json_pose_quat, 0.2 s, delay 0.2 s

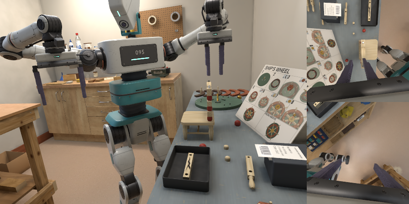R 285 -390 246, 0 0 -100, 0 -100 0, 128. L 466 188 275, 0 0 -100, -59 -81 0, 39. Base. Camera 1090 -437 392, -86 44 -25, 48 87 -9
{"right": {"position": [0.285, -0.390, 0.246], "rotation": [0.000, -1.000, 0.000, 0.000], "gripper": 0.128}, "left": {"position": [0.466, 0.188, 0.275], "rotation": [0.002, -0.951, 0.309, -0.001], "gripper": 0.039}, "base": [0.000, 0.000, 0.000]}

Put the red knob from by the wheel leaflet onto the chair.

{"right": {"position": [0.285, -0.389, 0.246]}, "left": {"position": [0.472, 0.276, 0.210], "rotation": [0.000, -0.998, -0.069, -0.002], "gripper": 0.043}}
